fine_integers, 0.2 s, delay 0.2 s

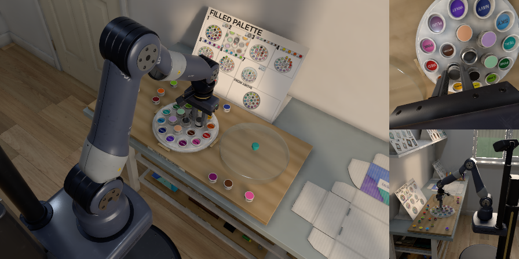R 491 -28 67, 0 1 -100, 0 100 1, 26. Base. Camera -134 -400 867, 55 34 -76, 58 -81 6
49062,-2790,6654,16,31397,105,2603,0,0,0

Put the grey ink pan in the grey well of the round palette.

48945,-2802,6365,20,31396,106,7,6,-10,3
